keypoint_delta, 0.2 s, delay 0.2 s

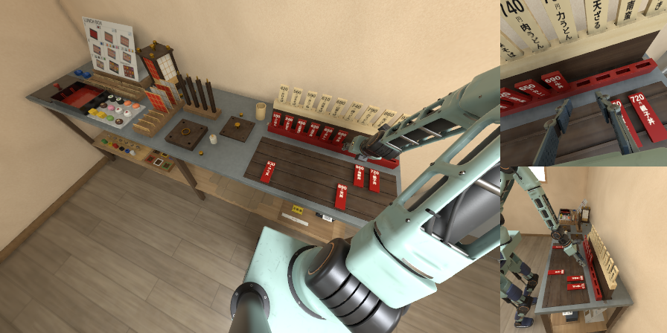R 466 601 463, 27 79 55, 90 -1 -43, 55. Base. Camera 718, 0 85 53, 100 0 0

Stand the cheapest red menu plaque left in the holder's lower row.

R557488496473535444473535444 B500500500
